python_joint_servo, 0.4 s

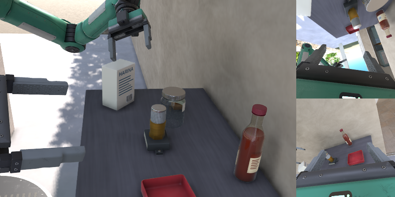R joints -12 27 65 139 -94 76 2, 385 -484 279, 95 25 -19, 18 -93 -33, 110. L joints 53 26 -42 108 91 -75 121, 540 -15 224, -4 -83 -56, 85 -32 42, 100. Torso joints 463. Base. Camera 414 -867 495, 19 88 -44, 98 -19 4
right.servo_j([-0.209, 0.475, 1.133, 2.424, -1.649, 1.332, 0.030])
right.gripper.move(0.110)
left.servo_j([0.926, 0.461, -0.734, 1.887, 1.592, -1.308, 2.111])
left.gripper.move(0.100)
torso.move(0.463)
base.move(0.000, 0.000, 0.000)

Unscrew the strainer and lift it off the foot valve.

right.servo_j([-0.209, 0.475, 1.134, 2.424, -1.648, 1.332, 0.029])
left.servo_j([1.081, 0.363, -0.867, 1.762, 1.552, -1.471, 1.986])
left.gripper.move(0.093)
